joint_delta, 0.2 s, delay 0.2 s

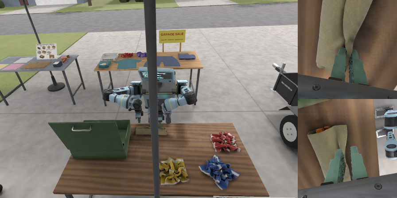R joints 145 49 -107 130 -78 81 -13, 390 -194 99, -1 0 -100, -100 -1 1, 13. L joints 142 9 -113 121 -103 72 24, 416 8 40, 35 1 -94, -94 1 -35, 8. Torso joints 334. Base. Camera 1729 16 1265, -83 -6 -56, -5 100 -5

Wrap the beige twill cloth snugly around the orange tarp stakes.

R500499502497500501499500 L497503503494512497487498
